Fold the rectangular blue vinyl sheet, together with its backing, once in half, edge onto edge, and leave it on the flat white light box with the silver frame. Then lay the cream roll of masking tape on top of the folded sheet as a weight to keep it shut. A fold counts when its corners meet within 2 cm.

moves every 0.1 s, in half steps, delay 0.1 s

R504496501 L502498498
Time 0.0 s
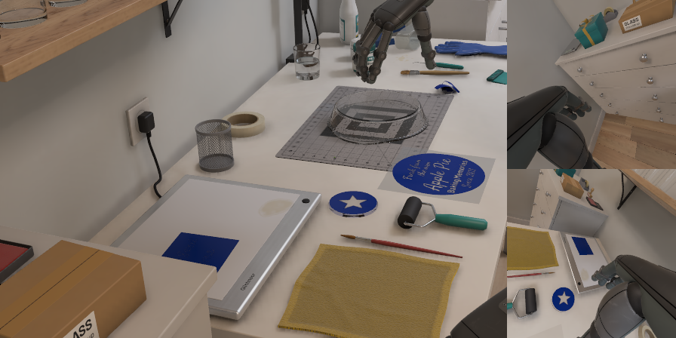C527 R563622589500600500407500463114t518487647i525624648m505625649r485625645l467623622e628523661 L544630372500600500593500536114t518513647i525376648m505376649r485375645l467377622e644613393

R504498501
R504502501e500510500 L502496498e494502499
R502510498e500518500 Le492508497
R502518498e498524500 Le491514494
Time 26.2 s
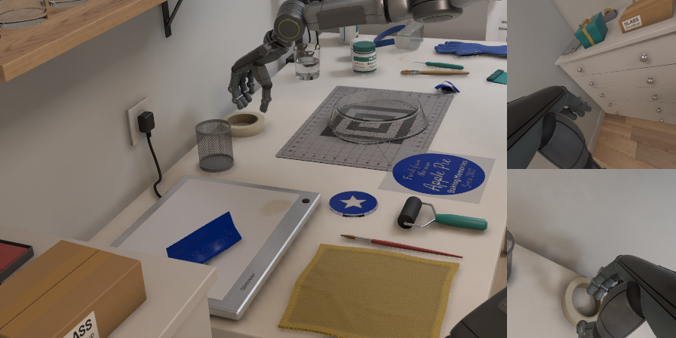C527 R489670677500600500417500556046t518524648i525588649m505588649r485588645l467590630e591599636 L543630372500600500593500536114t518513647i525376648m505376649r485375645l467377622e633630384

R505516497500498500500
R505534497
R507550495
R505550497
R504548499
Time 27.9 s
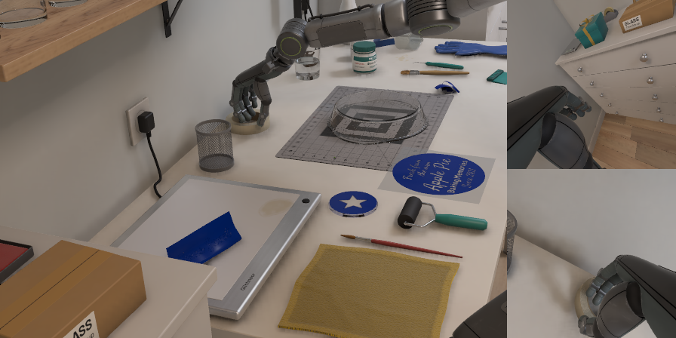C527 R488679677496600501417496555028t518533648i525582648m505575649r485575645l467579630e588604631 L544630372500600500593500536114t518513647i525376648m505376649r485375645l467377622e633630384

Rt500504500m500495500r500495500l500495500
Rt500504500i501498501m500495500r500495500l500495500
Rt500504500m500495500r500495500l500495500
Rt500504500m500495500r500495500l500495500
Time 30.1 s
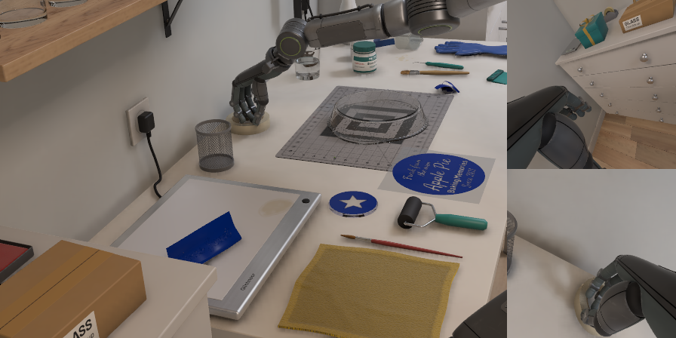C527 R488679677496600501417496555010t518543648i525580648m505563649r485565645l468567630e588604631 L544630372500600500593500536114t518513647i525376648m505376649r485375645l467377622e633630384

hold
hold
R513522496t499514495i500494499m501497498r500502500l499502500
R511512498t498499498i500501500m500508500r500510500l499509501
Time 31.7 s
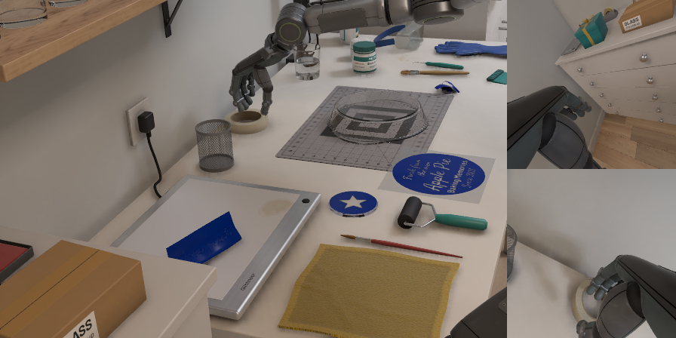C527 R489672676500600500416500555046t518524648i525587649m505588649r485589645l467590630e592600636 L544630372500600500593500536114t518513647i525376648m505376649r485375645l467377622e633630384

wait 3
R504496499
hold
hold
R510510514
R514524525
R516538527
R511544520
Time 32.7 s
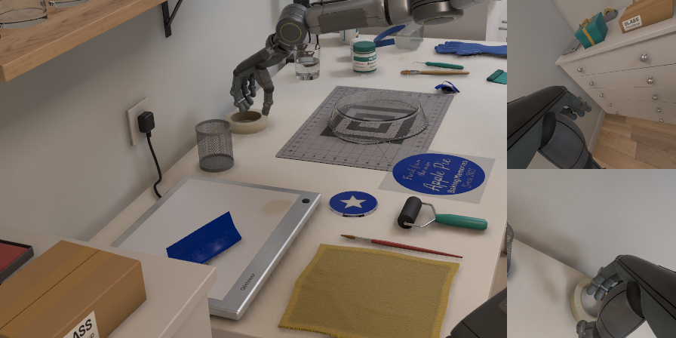C527 R490673678500600500416500555046t518524648i525587649m505588649r485589645l467590630e591600635 L544630372500600500593500536114t518513647i525376648m505376649r485375645l467377622e633630384

R508546512
R506542503
R506528499
hold
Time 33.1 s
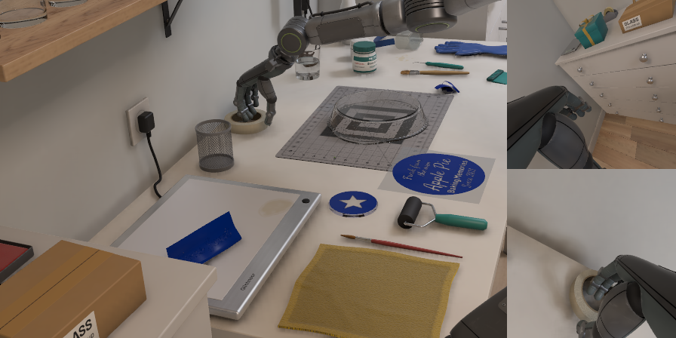C527 R491682681500600500416500555046t518524648i525587649m505588649r485589645l467590630e586603630 L543630372500600500593500536114t518513647i525376648m505376649r485375645l467377622e633630384

hold
Rt500501500m500498499r500498500l500498500
Rt500504500i500496500m500494499r500495500l500495500
Rm500495500r500495500
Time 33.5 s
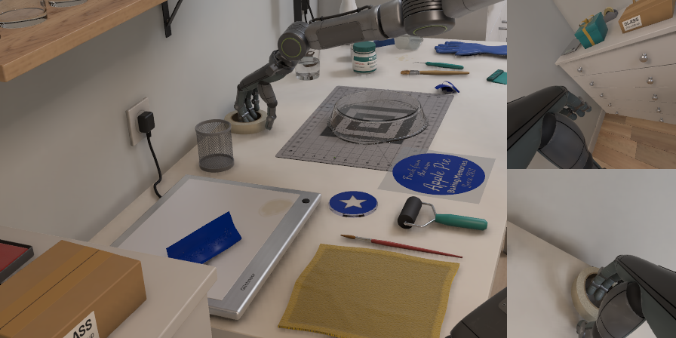C527 R491684681500600500416500555045t518524648i525587649m505587649r485588645l467590630e586604630 L544630372500600500593500536114t518513647i525376648m505376649r485375645l467377622e633630384

Rt500504500m500496500r500495500l500495500
Rt500504500i500496500m500496500r500495500l500495500
Ri500496500m500495500r500495500l500495500
Rt500504500r500495500l500495500
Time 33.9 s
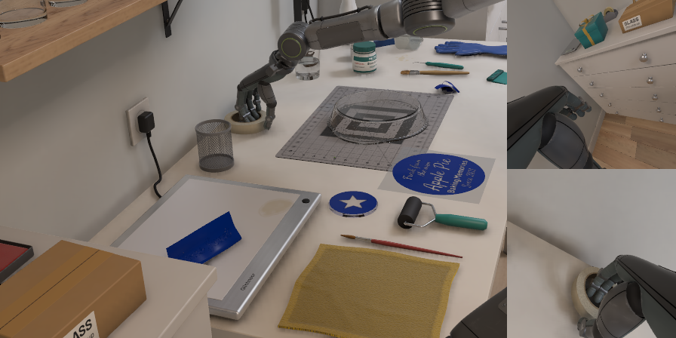C527 R491684681500600500416500555036t518529648i525583649m505581649r485582645l467584630e586604630 L544630372500600500593500536114t518513647i525376648m505376649r485375645l467377622e633630384

Rt500504500i500496500m500496500r500495500l500495500
Rt500504500i500496500m500495500r500495500l500495500
Rt500504500r500495500l500495500
Rt500504500i500496500m500495500r500494500l500495500
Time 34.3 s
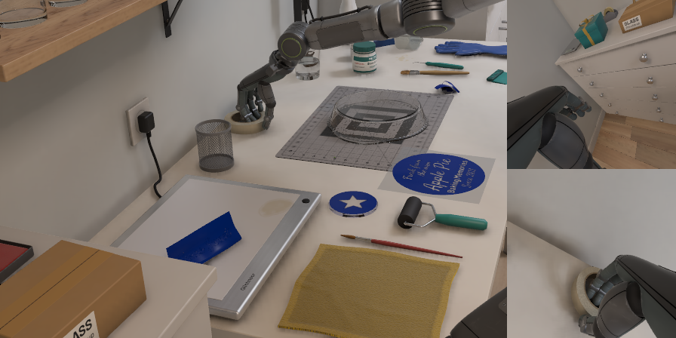C527 R491684681500600500416500555026t518533648i525578649m505576649r485576645l467577630e586604630 L544630372500600500593500536114t518513647i525376648m505376649r485375645l467377622e633630384

Rt500504500i500496500m500495500r500494500l500495500
Rt500499500m500495500r500497500l500495500
Ri500501500m500495500r500501499l500495500
Rm500495500l500495500
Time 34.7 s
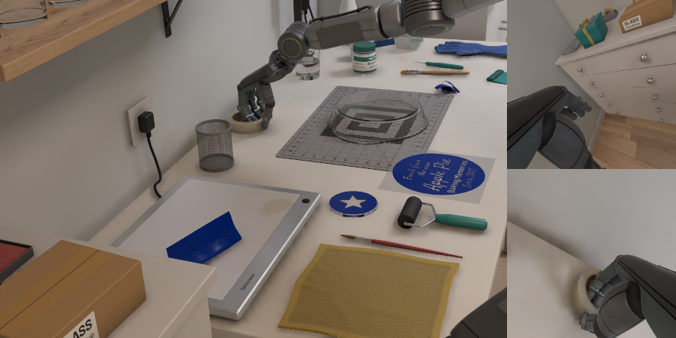C527 R491684681500600500416500555019t518536648i525574649m505570649r485570645l467571630e586604630 L544630372500600500593500536114t518513647i525376648m505376649r485375645l467377622e633630384

Rm500495500l500495500
Rm500495500l500495500
Rt500502500m500500499r500501500l500501500
Rt501510498i500496499m500499499
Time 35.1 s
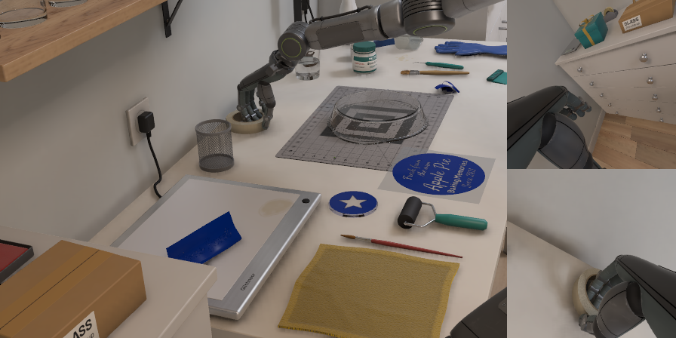C527 R491684681500600500416500555018t518534648i525576649m505564649r485572644l467565630e586604630 L544630372500600500593500536114t518513647i525376648m505376649r485375645l467377622e633630384

Rt501518495i500492498m500498498r500499500
Rt501520494i500490497m501495498
Rm501494497
Rt501518495i500490498m501492497r500498499
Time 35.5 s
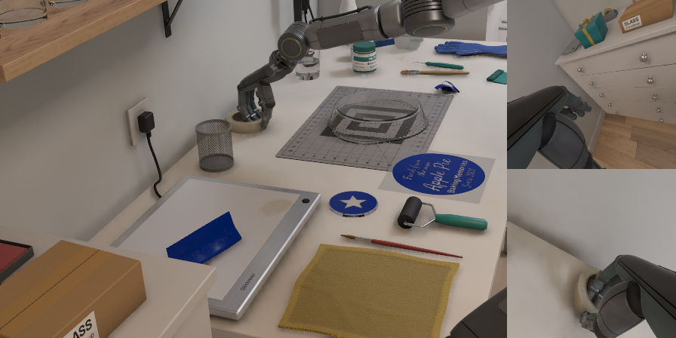C527 R491684681500600500416500555013t519538647i525574649m505565649r485572644l467568630e586604630 L544630372500600500593500536114t518513647i525376648m505376649r485375645l467377622e633630384

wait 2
Ri499491497r500499500
hold
R503482492
R501458484
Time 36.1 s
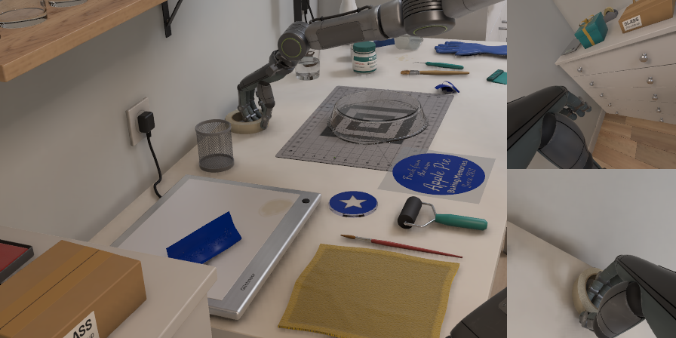C527 R491684681500600500416500555013t519538648i524572649m505565649r485571644l467568630e586604630 L544630372500600500593500536114t518513647i525376648m505376649r485375645l467377622e633630384

R501426472
R499400459
R501384449
R498380439
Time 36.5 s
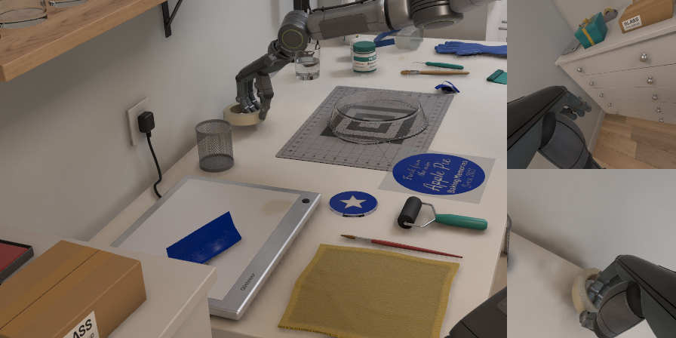C527 R491674678500600500417500555013t519538648i524573649m505565650r485572644l467568630e593601636 L543630372500600500593500536114t518513647i525376648m505376649r485375645l467377622e633630384

R497390424
R494410406
R493436389
R493460377
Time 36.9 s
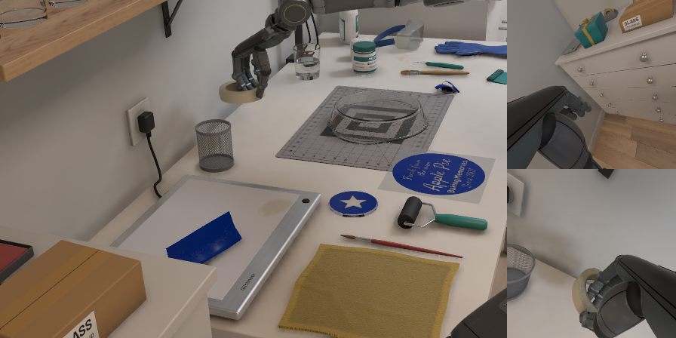C527 R490656666499600501417499555013t519538648i524573649m505565650r485572644l467568630e598593644 L544630372500600500593500536114t518513647i525376648m505376649r485375645l467377622e633630384

R492480371t500517494i500492497m500492496r500498499
R490490366
R490494366
R490496366
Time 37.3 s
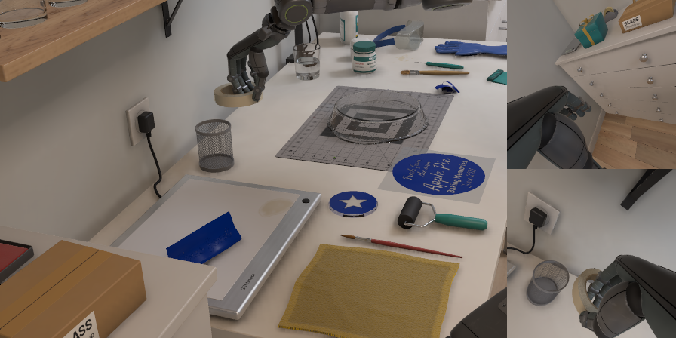C527 R488652644500600501417499555013t519538648i524573649m505565649r485571644l467568630e597596641 L544630372500600500593500536114t518513647i525376648m505376649r485375645l467377622e633630384

R490496368
R490496368
R490496368
R490496366
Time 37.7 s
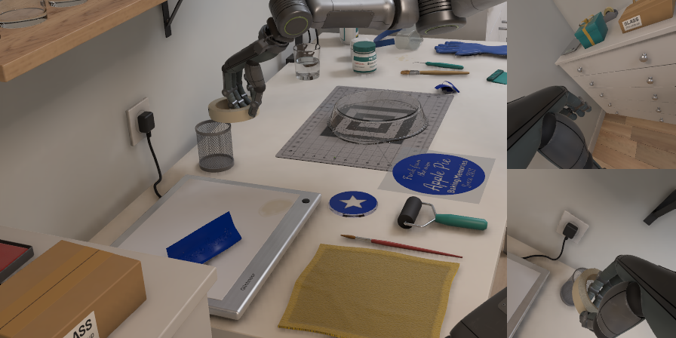C527 R486652622500600500417499555013t519538647i524573649m505565649r485571644l467568630e592606632 L544630372500600500593500536114t518513647i525376648m505376649r485375645l467377622e633630384

R490496368
R492496369
R492496369
R492496367
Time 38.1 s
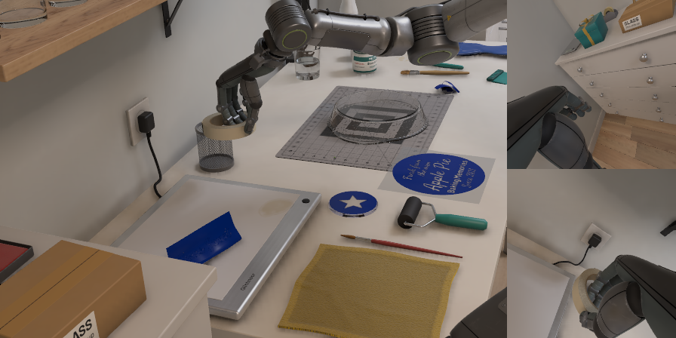C527 R484652599500600500417500555013t519538647i524573649m505565649r485571644l467568630e584617618 L544630372500600500593500536114t518513647i525376648m505376649r485375645l467377622e633631384

R490498366
R490500368
R490502368
R492506369t499517495
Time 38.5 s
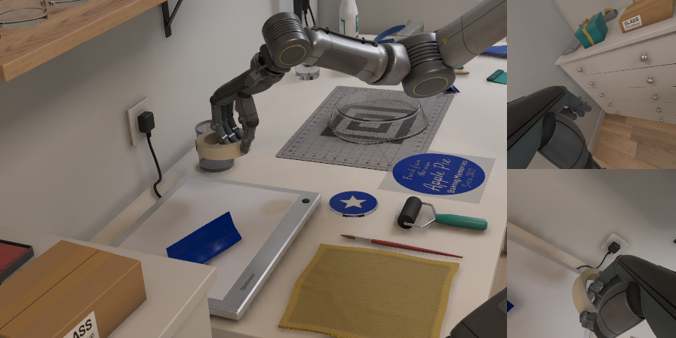C527 R482652576500600500417500555013t519538647i524573649m505565649r485571644l467568630e578626599 L544630372500600500593500536114t518513647i525376648m505376649r485375645l467377622e633631384

R492510369
R492516371
R492518371
R492520371500500500500
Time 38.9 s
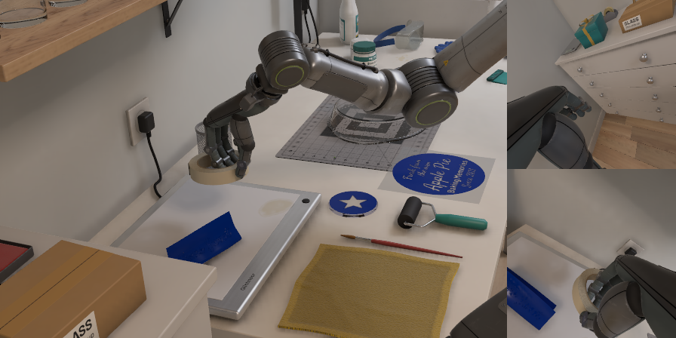C527 R480654554500600500417500555013t518538648i524573649m505565649r485571644l467568630e574632577 L544630372500600500593500536114t518513647i525376648m505376649r485375645l467377622e633631384

R491518373
R493518377
R494514390
R495512408
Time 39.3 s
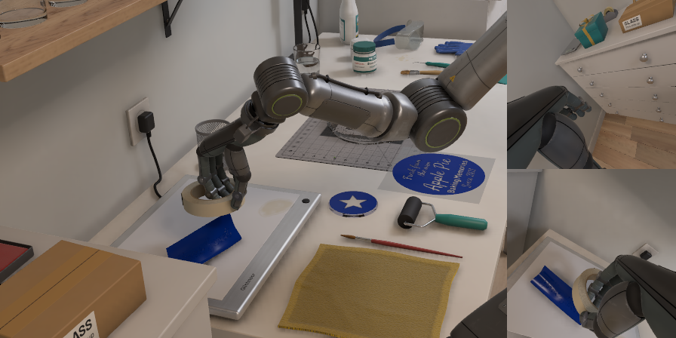C527 R478658532500600500417500555013t518538648i524573649m505565649r485571644l467568630e572634556 L544630372500600500593500536114t518513647i525376648m505376649r485375645l467377622e633631384

R497508437
hold
R502500490
hold
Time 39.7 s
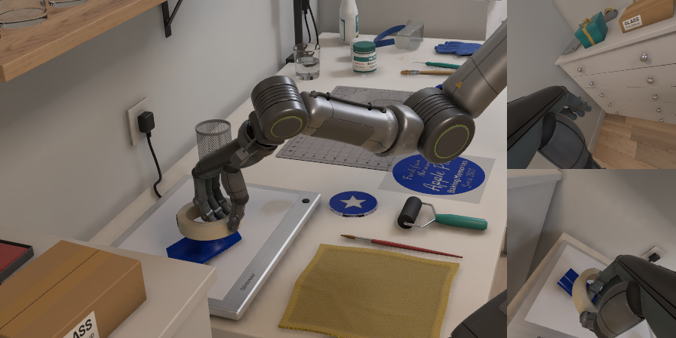C527 R477660519500600500417500555013t518538648i524573649m505565649r485571644l467568630e572633544 L544631372500600500593500536114t518513647i525376648m505376649r485375645l467377622e633631384

hold
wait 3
R502498502
R501498504
hold
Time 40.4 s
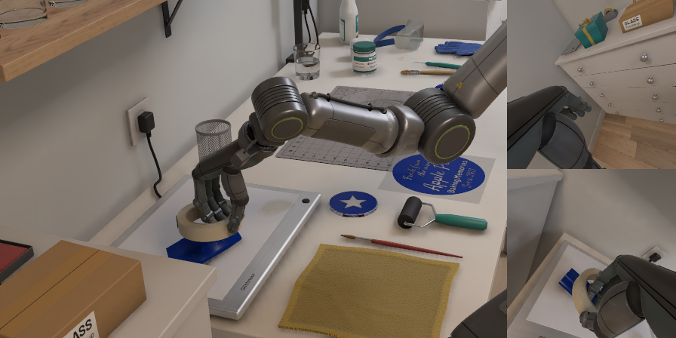C527 R477660519500600500417500555013t518538648i524573649m505565649r485571644l467568630e572633544 L544630372500600500593500536114t518513647i525376648m505376649r485375645l467377622e633631384

hold
Rt498517495
hold
hold
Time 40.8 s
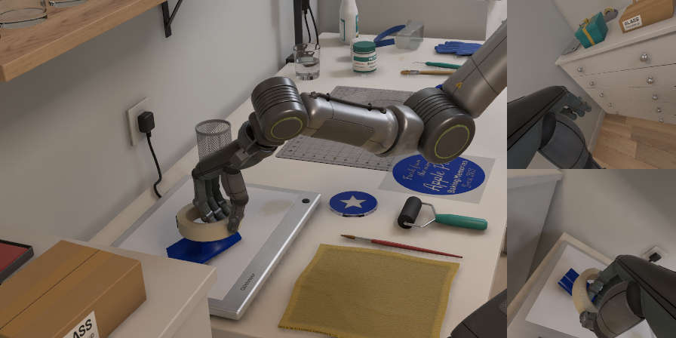C527 R477660519500600500417500555013t518538648i524573649m505565649r485571644l467568630e572633545 L544630372500600500593500536114t518513647i525376648m505376649r485375645l467377622e633631384

R490514510
R478532521
R469550529
R469554529
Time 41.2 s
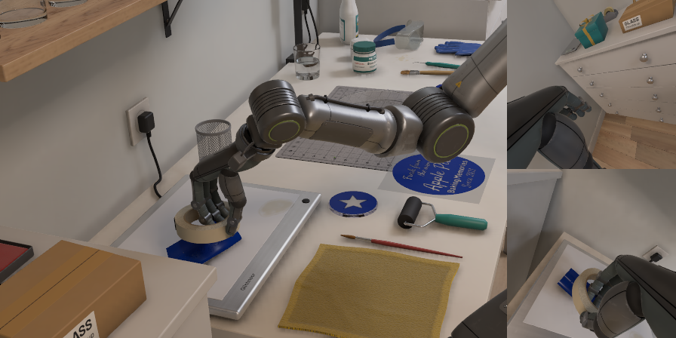C527 R475663520500600500417500555013t518538648i524573649m505565649r485571644l467568630e571632546 L544630372500600500593500536114t518513647i525376648m505376649r485375645l467377622e633631384

R476554524
R483548517
R492540509
R497530504
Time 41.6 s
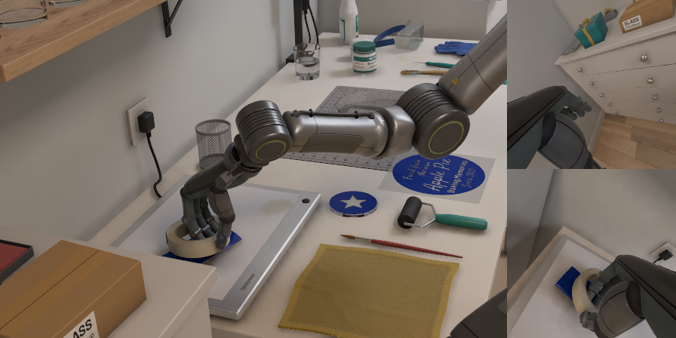C527 R470674525501600500416501555013t518538648i524573649m505565649r485571644l467568630e570632547 L544630372500600500593500536114t518513647i525376648m505376649r485375645l467377622e633631384

R502518500m501491495
hold
hold
hold
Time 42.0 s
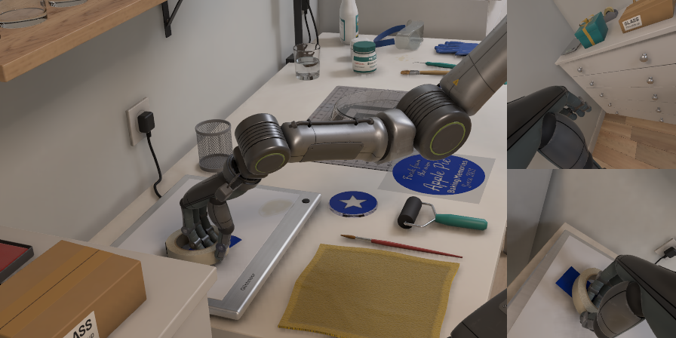C527 R470677525500600500417500555013t518538648i524572648m505565649r485571644l467568630e571632547 L544630372500600500593500536114t518513647i525376648m505376649r485375645l467377622e633631384

Rt499513496i500494498m500493496
R504494501t500504499i500498500m500498499r500499500
R504492499t500499500i500501500m500501500r500501500
R507490497l500501500
R509488497t500499500i500501500m500501500r500501500l500502500
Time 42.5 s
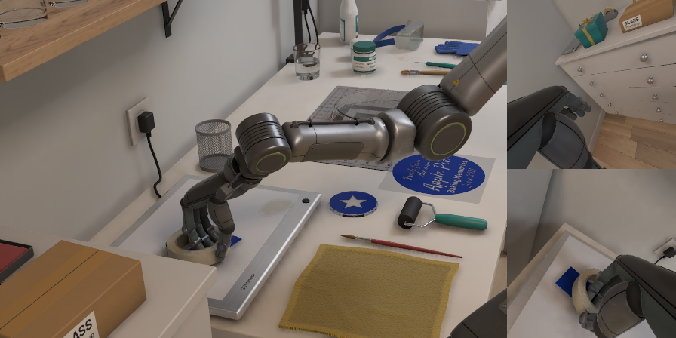C527 R470677525500600500417500555016t518537648i524574649m505566649r485572644l467568630e571632547 L544630372500600500593500536114t518513647i525376648m505376649r485375645l467377622e633631384

R509482497i500501500r500501500
R509466497t500497500i500503500m500503500r500504500l500504500
R509446495t500493500i500508500m500508500r500507500l500508500
R518430491t500491500i500511500m500513500r500510500l500512500
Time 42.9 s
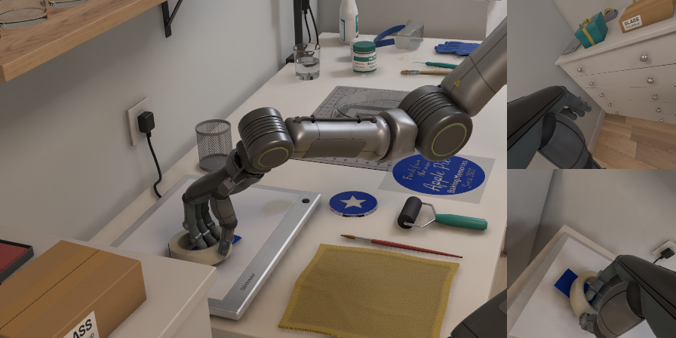C527 R471673524500600500417500555020t518535648i524576649m505568649r485575644l467571630e571633547 L544630372500600500593500536114t518513647i525376648m505376649r485375645l467377622e633631384

R527420482t500490500i500512500m500514499r500511500l498517500
R541418473t500490500i501512500m500515500r500512500l499516500
R550418466t500490500i501510500m500514500r500511500l501514500
R550428468t500494500r500507500
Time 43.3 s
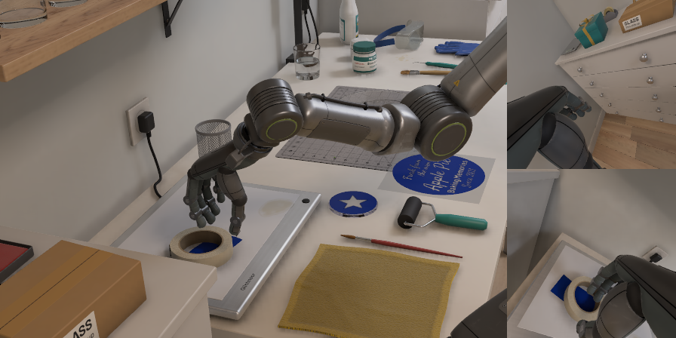C527 R476660521499600500417500555048t518523648i525591649m505586649r485589644l465590630e571632547 L544630372500600500593500536114t518513647i525376648m505376649r485375645l467377622e633631384

R543442475i500502500r500503500
R527466484i500499500
Ri500498500
hold
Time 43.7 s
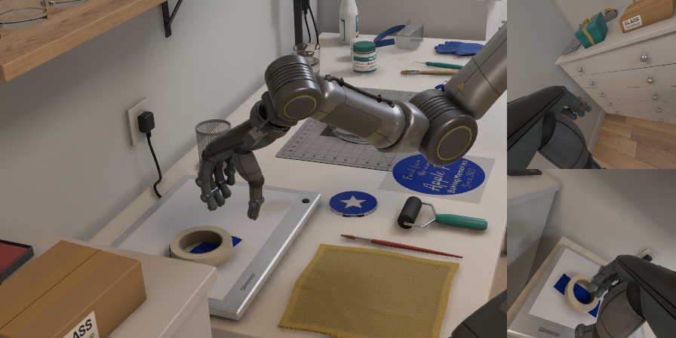C527 R482651517499600500417500555057t518518648i525594649m505593649r485593644l467595630e572633543 L544630372500600500593500536114t518513647i525376648m505376649r485375645l467377622e633631384

R502498500
hold
hold
hold
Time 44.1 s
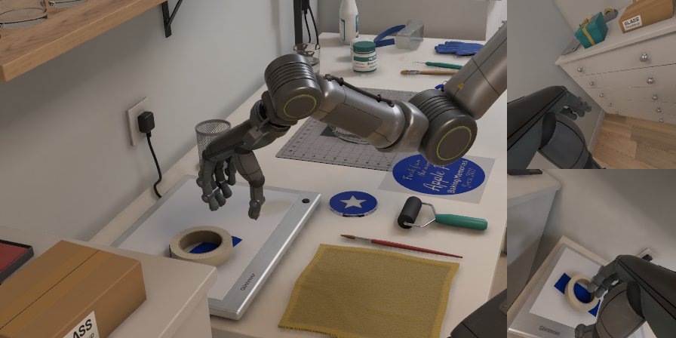C527 R482651517500600500417500555057t518518648i525593649m505593649r485593644l467595630e572633543 L544630372500600500593500536114t518513647i525376648m505376649r485375645l467377622e633631384

hold
hold
hold
hold
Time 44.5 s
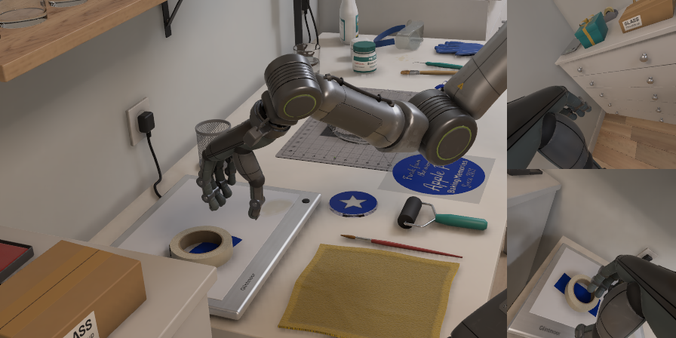C527 R482651517500600500417500555057t518518648i525593649m505593649r485593644l467595630e572633543 L544630372500600500593500536114t518513647i525376648m505376649r485375645l467377622e633631384

done
